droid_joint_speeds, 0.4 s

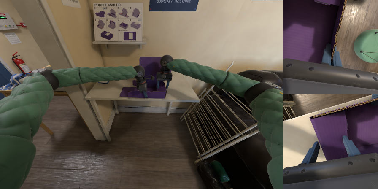R joints 83 38 -80 99 -95 96 -120, 808 -134 68, 0 0 -100, 1 100 0, 64. L joints 88 34 -93 106 92 -71 -19, 738 -2 25, 0 -27 -96, -100 0 0, 3. Torso joints 530. Base. Camera 148 4 501, 78 4 -62, 5 -100 0

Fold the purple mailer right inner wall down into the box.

[-0.07, 0.06, -0.03, 0.01, -0.05, -0.07, -0.05, 0.42, 0.00, 0.00, 0.00, 0.00, 0.00, 0.00, 0.00, 1.00, 0.000, 0.000, 0.000, 0.000]
